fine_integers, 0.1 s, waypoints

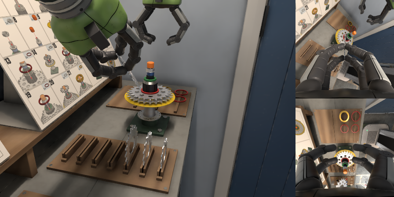R 515 -182 176, 0 0 -100, -100 0 0, 35, tips 18 -26 130, 18 25 130, -18 25 131, -18 -26 131. L 540 55 193, -10 -75 -66, -76 -37 53, 0, tips 18 6 146, 18 -6 146, -18 -6 146, -18 6 146. Base. Camera 397 434 300, 22 -89 -41, -97 -24 2
51514,-18225,17636,22250,-22168,-10,3521,1841,-2579,13039,1842,2542,13019,-1842,2546,13069,-1842,-2591,13064,53976,5529,19274,20742,-10247,3342,0,1849,566,14561,1842,-598,14576,-1842,-596,14602,-1842,563,14583,0,0,0

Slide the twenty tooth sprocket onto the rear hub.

51513,-18228,17616,22146,-22259,-10,3529,1841,-2536,12990,1842,2519,12978,-1842,2521,13026,-1842,-2576,13020,53617,4773,19831,20366,-7245,3026,0,1849,-1386,13375,1842,2301,12678,-1842,2393,12611,-1842,-2344,12680,6,-77,-3
